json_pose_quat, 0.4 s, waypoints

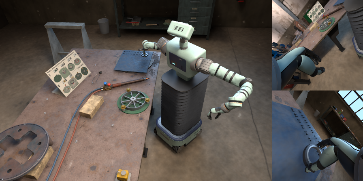R -50 -620 82, 0 0 -100, -56 -83 0, 72, tips 13 -1 105, 20 83 106, 5 84 105. L 298 519 243, 0 0 -100, -64 77 0, 19, tips 13 -24 104, 18 -56 106, 3 -55 105. Base. Camera 1231 957 1361, -43 -61 -67, -78 63 -7
{"right": {"position": [-0.050, -0.620, 0.082], "rotation": [0.001, -0.956, 0.293, -0.002], "gripper": 0.072, "thumb": [0.013, -0.001, 0.105], "index": [0.020, 0.083, 0.106], "middle": [0.005, 0.084, 0.105]}, "left": {"position": [0.298, 0.519, 0.243], "rotation": [0.000, -0.342, 0.940, 0.002], "gripper": 0.019, "thumb": [0.013, -0.024, 0.104], "index": [0.018, -0.056, 0.106], "middle": [0.003, -0.055, 0.105]}, "base": [0.000, 0.000, 0.000]}

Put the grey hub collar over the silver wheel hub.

{"right": {"position": [-0.036, -0.619, 0.106], "rotation": [0.001, -0.957, 0.289, -0.002], "gripper": 0.057, "thumb": [0.015, 0.035, 0.102], "index": [0.019, 0.064, 0.108], "middle": [0.005, 0.066, 0.105]}, "left": {"position": [0.298, 0.518, 0.243], "middle": [0.004, -0.055, 0.105]}}
